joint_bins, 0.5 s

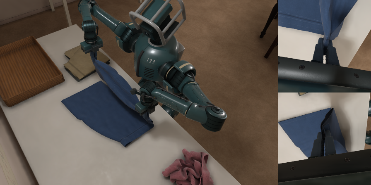R joints 139 57 -105 125 -55 96 -23, 311 -210 1010, 1 0 -100, -100 0 -1, 5. L joints 129 66 -111 142 111 -87 -17, 276 223 908, 0 0 -100, -100 -1 0, 7. Torso joints 262. Base. Camera 727 709 1886, -41 -49 -77, -79 62 2

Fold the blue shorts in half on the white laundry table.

128 128 128 129 128 128 129 15 128 128 128 129 128 128 128 15 128 128 128 128
